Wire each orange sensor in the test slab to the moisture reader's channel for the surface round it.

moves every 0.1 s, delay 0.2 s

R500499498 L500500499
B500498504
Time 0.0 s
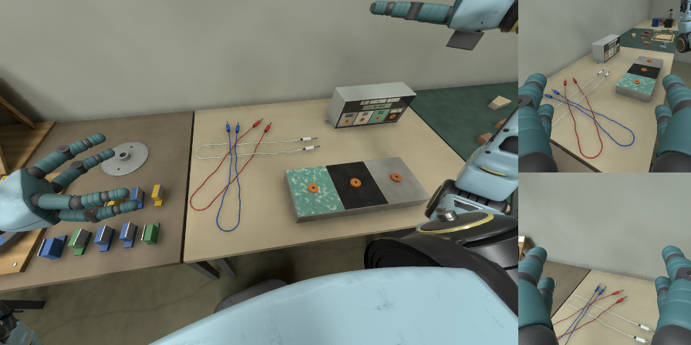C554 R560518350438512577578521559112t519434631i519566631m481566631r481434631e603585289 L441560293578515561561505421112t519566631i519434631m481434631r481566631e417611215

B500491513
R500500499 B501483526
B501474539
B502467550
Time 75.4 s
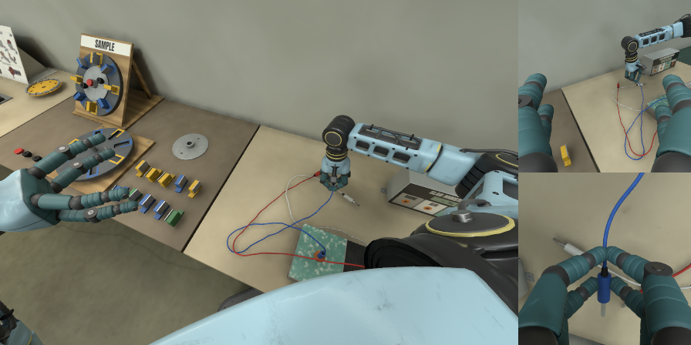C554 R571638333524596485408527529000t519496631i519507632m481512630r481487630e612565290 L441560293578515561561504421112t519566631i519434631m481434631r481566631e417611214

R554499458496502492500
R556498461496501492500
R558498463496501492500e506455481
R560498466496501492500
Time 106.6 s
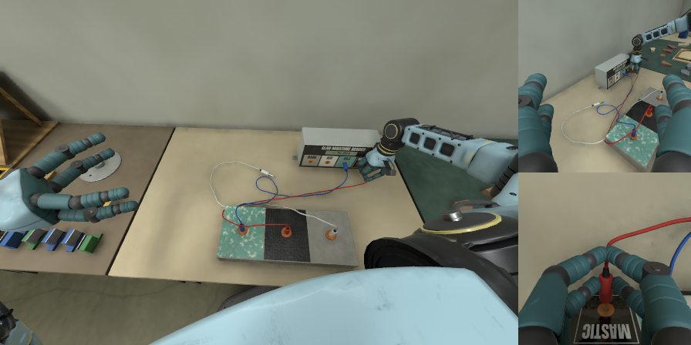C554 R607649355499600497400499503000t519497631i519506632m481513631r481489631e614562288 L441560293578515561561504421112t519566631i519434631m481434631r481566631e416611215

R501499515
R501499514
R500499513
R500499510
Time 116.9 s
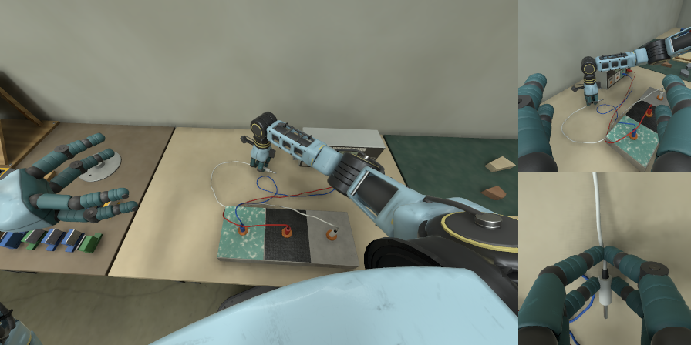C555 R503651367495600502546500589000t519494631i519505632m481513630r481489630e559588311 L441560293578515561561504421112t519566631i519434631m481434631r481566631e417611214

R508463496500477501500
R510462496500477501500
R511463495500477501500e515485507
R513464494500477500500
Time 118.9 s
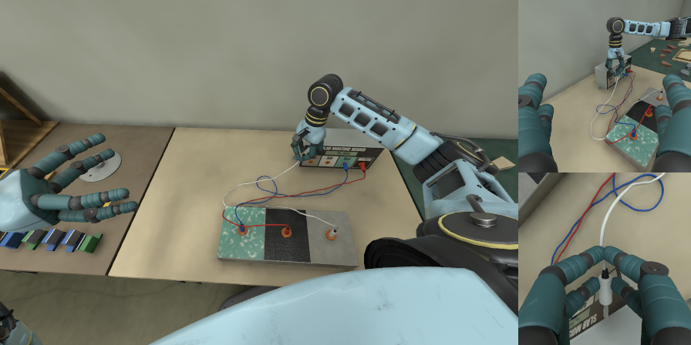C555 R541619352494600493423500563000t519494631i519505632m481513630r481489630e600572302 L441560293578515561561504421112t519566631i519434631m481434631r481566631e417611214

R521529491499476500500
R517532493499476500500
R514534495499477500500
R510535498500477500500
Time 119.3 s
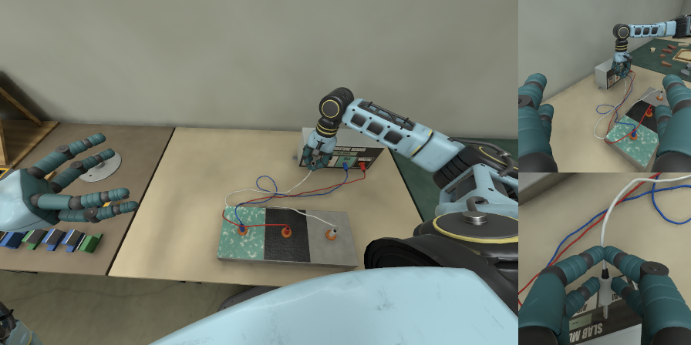C554 R550628349496599490408500539000t519494631i519505632m481513630r481489630e604571298 L441560293578516561561504421112t519566631i519434631m481434631r481566631e416611214

R507535500500478500500
R505532502500482500500
R504528503500488500500
R502522503500493500500
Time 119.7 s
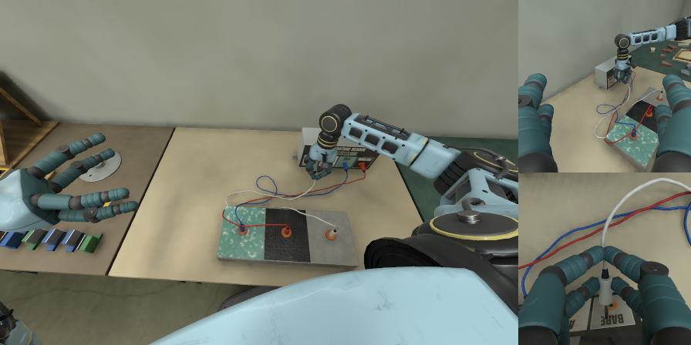C555 R554640348498599489401500514000t519494631i519505632m481513630r481489630e603574297 L441560293578516561561504421112t519566631i519434631m481434631r481566631e416611214

R501517502
R500510501
hold
hold
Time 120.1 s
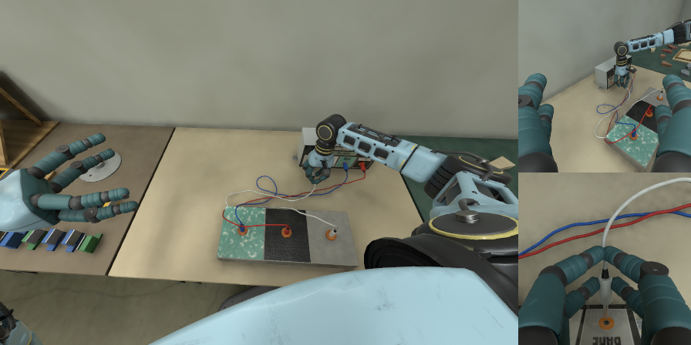C555 R554648350499599488400500505000t519494631i519505632m481513630r481489630e601577298 L441560293578516561561504421112t519566631i519434631m481434631r481566631e417611214

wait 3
R499499499
hold
hold
R499499499
R499499501502500500500
R500500504504501500500
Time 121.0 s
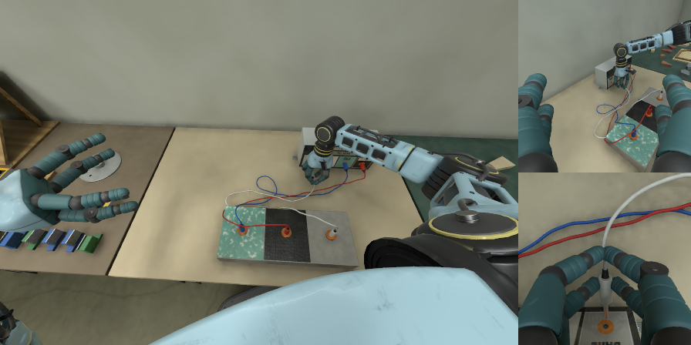C555 R554648350499599488400500505000t519494631i519505632m481513630r481489630e601577298 L441560293578516561561504421112t519566631i519434631m481434631r481566631e417611214

R500500506504501500500
R500500506
R500499506
R500499506
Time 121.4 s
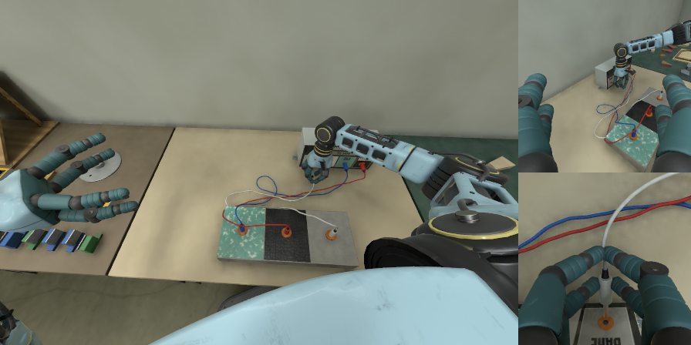C554 R554649352499600492400500506000t519494631i519505632m481513630r481489630e601577298 L441560293578516561561504421112t519566631i519434631m481434631r481566631e417611214

R501499506
R500499506
R500499505
R500499503
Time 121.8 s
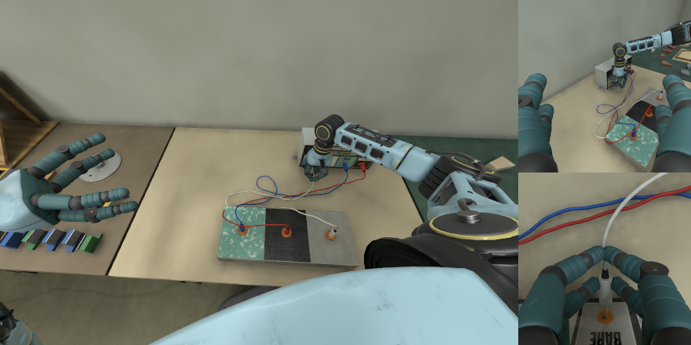C555 R554649354499600492400500506000t519494631i519505632m481513630r481489630e600578299 L441560293578516561561504421112t519566631i519434631m481434631r481566631e417611214

hold
hold
hold
R500500503502500499500
R500500507503500499500
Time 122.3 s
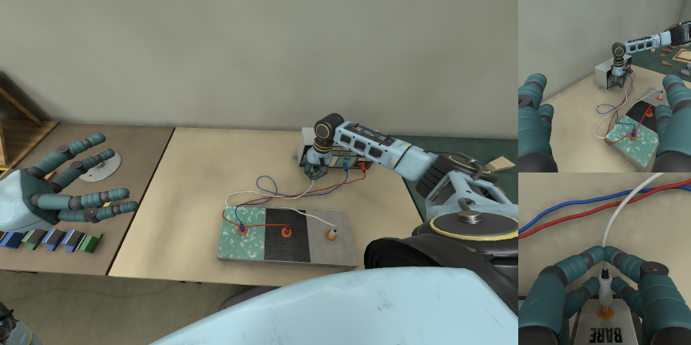C555 R554649355499600492400500506000t519494631i519505632m481513630r481488630e599578299 L441560293578516561561504421112t519566631i519434631m481434631r481566631e417611214

R500500511
R501499514502500500500
R501499515
R501499515
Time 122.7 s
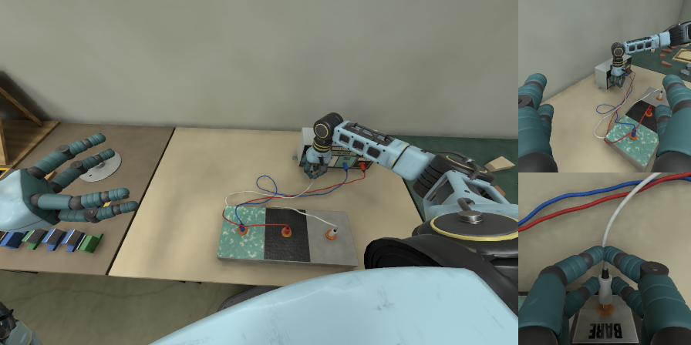C554 R554649358500600494400500506000t519494631i519505632m481513630r481488630e597579301 L441560293578515561561504421112t519566631i519434631m481434631r481566631e417611215

R501499516
R501499514
hold
hold
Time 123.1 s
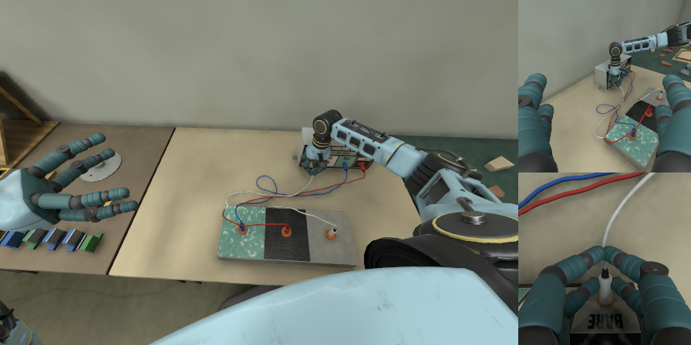C554 R555649362500600494400500506000t519494631i519505632m481513630r481488630e595579303 L441560293578515561561505421112t519566631i519434631m481434631r481566631e417611215

hold
hold
R500499502
R499499496
R499499495
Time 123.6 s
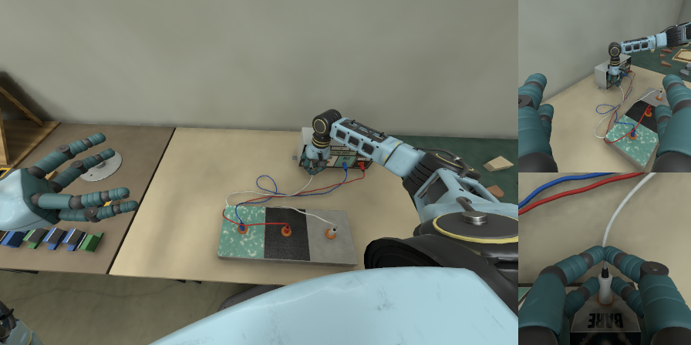C554 R555649362500600494400501506000t519494631i519505632m481513630r481488630e595579303 L441560293578515561561505421112t519566631i519434631m481434631r481566631e416611216

hold
hold
hold
hold
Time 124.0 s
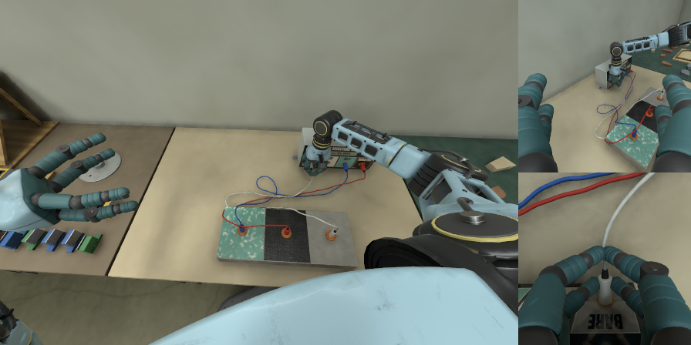C555 R554649360500600495400500506000t519494631i519505632m481513630r481488630e596579300 L441560293578516561561504421112t519566631i519434631m481434631r481566631e416611214

hold
R499499499t499530478i500457459m500459468r500541467
R499499500t499510492i500479483m500479487r500521487
Rt499483500i500514498m500508500r500491500
R499498499t499474500i500528499m500520501r500479501
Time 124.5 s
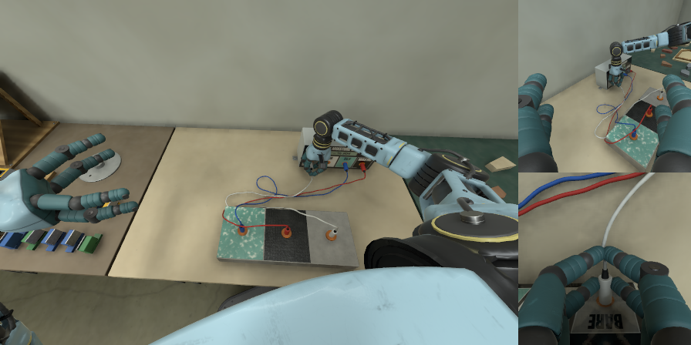C555 R554649360500600495400500506000t519493631i519505632m481513630r481488630e596579301 L441560293578516561561504421112t519566631i519434631m481434631r481566631e416611214

R499494498t500471501i500533500m500523501r500477501
R500489496t500484500i500523500m500517501
R500482494502500500500t500495500i500509500m500507500r500493500
R500475490505500500500t500501500i500501500m500501500r500499500e516485495
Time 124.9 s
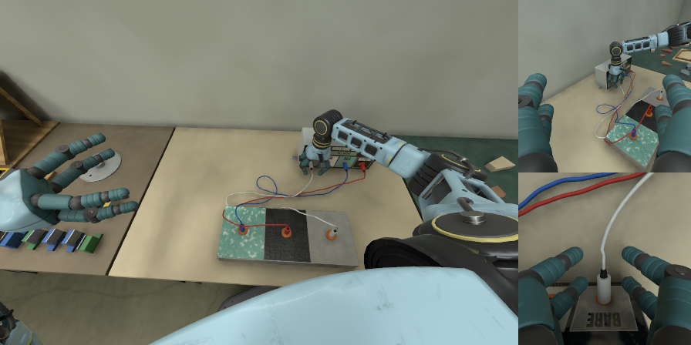C555 R554647360500600495400500506050t518466631i519533631m481532631r481468631e597578301 L441560293578516561561504421112t519566631i519434631m481434631r481566631e417611214

R500464484511500499500
R499455478516500499500
R499449472520500499500
R498448468521500499500
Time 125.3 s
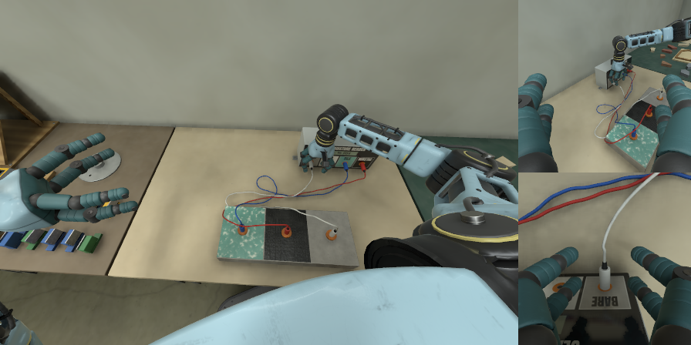C555 R554636356501600506400501506051t518467631i519534631m481534631r481466631e605571297 L441560293578515561561504421112t519566631i519434631m481434631r481566631e416611214

R498452467519500500500
R497459470517499500500
R498470477512499500500
R498480485508500500500
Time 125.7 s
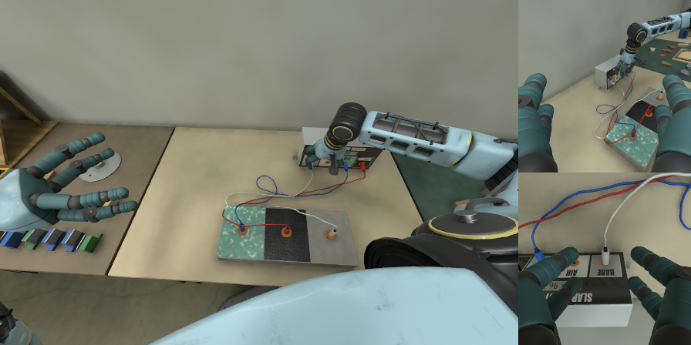C554 R554620347502596530400500506051t518467631i519534631m481534631r481466631e615556288 L441560293578515561561504421112t519566631i519434631m481434631r481566631e416611215

R499490491
R500495496501500500500
hold
R500499499
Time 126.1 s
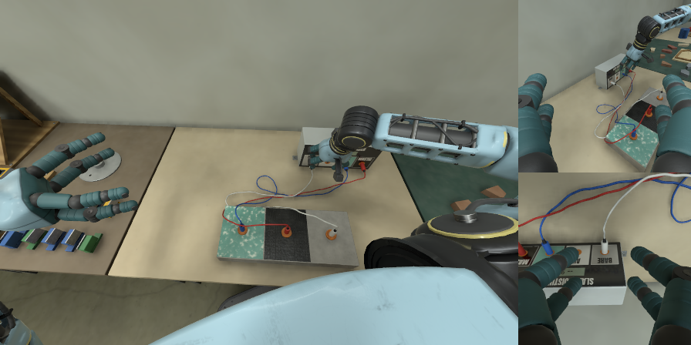C554 R553615343502593536400500506051t518467631i519534631m481534631r481466631e617550285 L441560293578515561561504421112t519566631i519434631m481434631r481566631e416611215

hold
hold
hold
hold
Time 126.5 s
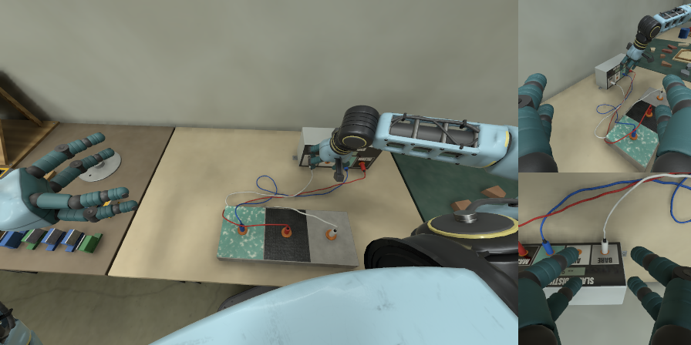C554 R553615343502593536400500506051t518467631i519534631m481534631r481466631e617550285 L441560293578516561561504421112t519566631i519434631m481434631r481566631e416611215

hold
hold
hold
hold
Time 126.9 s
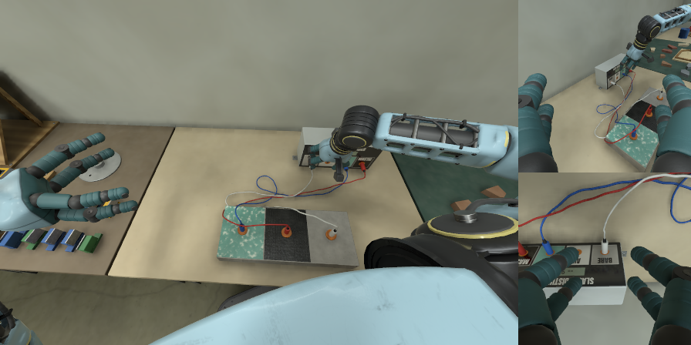C554 R553615343502593536400500506051t518467631i519534631m481534631r481466631e617550285 L441560293578516561561504421112t519566631i519434631m481434631r481566631e416611215

done
